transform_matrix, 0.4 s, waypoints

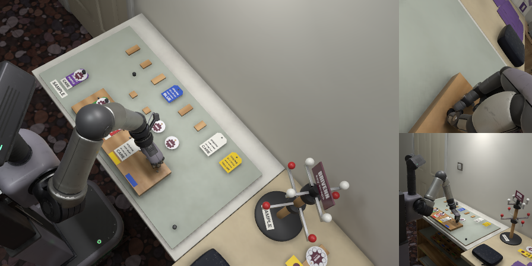R 398 -163 47, 0 0 -100, -1 -100 0, 0, tips 13 31 104, 14 47 105, 5 37 61, -8 34 54. Base. Camera 109 -529 1314, 35 25 -90, 76 -64 11
matrix: 1.000 -0.009 0.000 0.398 -0.009 -1.000 0.002 -0.163 0.000 -0.002 -1.000 0.047; gripper: 0.000; thumb: 0.013 0.031 0.104; index: 0.014 0.047 0.105; middle: 0.005 0.037 0.061; ring: -0.008 0.034 0.054
base: 0.000 0.000 0.000

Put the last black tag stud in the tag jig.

matrix: 1.000 -0.009 0.000 0.398 -0.009 -1.000 0.002 -0.163 0.000 -0.002 -1.000 0.049; gripper: 0.003; thumb: 0.013 0.027 0.104; index: 0.013 0.051 0.105; middle: 0.005 0.036 0.061
